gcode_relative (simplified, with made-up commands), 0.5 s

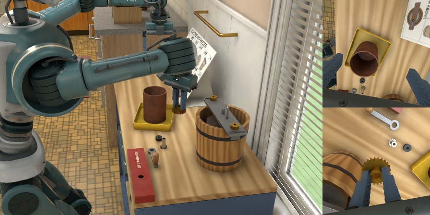R 495 -88 201, -1 1 -100, -41 91 1, 20. L 584 244 290, 0 0 -100, 92 -39 0, 110. Base. Camera -91 -1069 786, 41 79 -46, 89 -46 1

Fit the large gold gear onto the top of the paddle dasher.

T1 G91 G1 X34.9 Y-42.8 Z39.0 A-0.2 B-0.6 C21.0 S0.0
